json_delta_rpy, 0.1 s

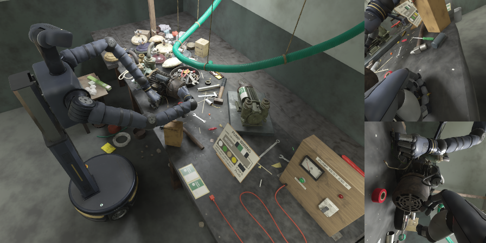R 737 -103 894, 74 49 -46, -43 87 24, 26, tips 15 26 125, 24 67 125, 6 67 126, -10 41 66, -21 39 59. L 537 18 755, -8 -11 -99, -40 91 -7, 0, tips 18 -39 106, 21 -53 108, 7 -44 66, -10 -42 59, -22 -41 53. Base. Camera 33 -1117 1932, 37 57 -73, 83 -55 0

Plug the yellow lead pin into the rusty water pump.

{}
